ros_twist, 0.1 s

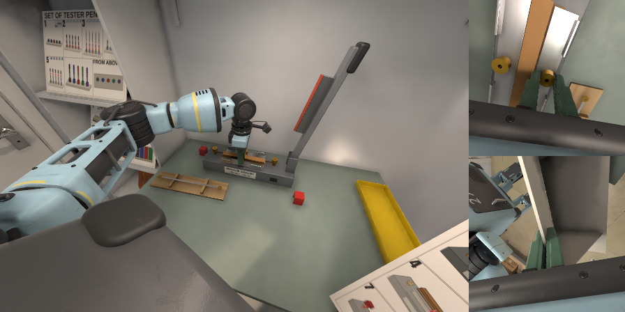R 352 -311 281, -41 28 -87, 72 -49 -50, 3. L 567 311 89, 1 -1 -100, -91 -42 -1, 20. Base. Head 37 39. Camera 173 51 484, 62 46 -63, 60 -80 0

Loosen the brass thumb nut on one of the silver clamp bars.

right_twist: {linear: {x: 0.000, y: 0.000, z: 0.000}, angular: {x: 0.00, y: 0.00, z: 0.00}}
right_gripper: {position: 0.000}
left_twist: {linear: {x: -0.003, y: 0.002, z: 0.002}, angular: {x: 0.00, y: 0.00, z: 0.00}}
left_gripper: {position: 0.000}
cmd_vel: {linear: {x: 0.000, y: 0.000}, angular: {z: 0.00}}
head: {pan: 0.00, tilt: 0.00}
